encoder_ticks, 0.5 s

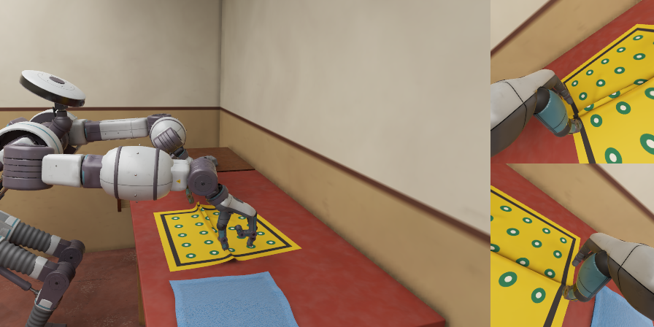R joints -18 110 52 74 110 -50 -14, 839 -652 849, 0 0 -100, 98 18 0, 36, tips 21 19 153, 21 96 155, 9 54 92. L joints 136 -2 -88 87 59 -97 97, 750 -287 856, -1 -1 -100, -98 -18 1, 27, tips 21 -25 153, 22 -91 155, 9 -54 93. Torso joints 206. Base. Camera 655 -1689 1379, 18 95 -26, 98 -18 4
1845,3295,2643,2886,3303,1481,1886,36,21,19,153,21,96,155,9,54,92,3592,2021,1046,3034,2722,946,3151,27,21,-25,153,22,-91,155,9,-54,93,206,0,0,2048

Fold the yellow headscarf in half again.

1832,3298,2640,2884,3307,1496,1884,36,21,19,153,21,97,155,9,54,93,3580,2021,1040,3036,2711,951,3156,26,21,-25,153,22,-91,154,9,-54,93,206,0,0,2048
